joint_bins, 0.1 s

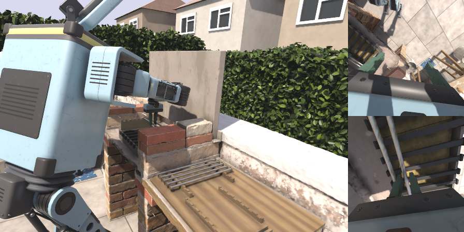R joints 94 20 -83 77 76 -88 1, 548 -94 119, 0 0 -100, -82 57 1, 19. L joints 129 67 -78 124 115 -110 63, 342 308 400, 0 0 -100, 0 100 0, 110. Torso joints 464. Base. Camera -538 -707 506, 89 39 -26, 41 -91 5

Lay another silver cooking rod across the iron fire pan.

131 132 131 134 131 122 132 45 128 128 128 128 128 128 128 255 128 128 128 128
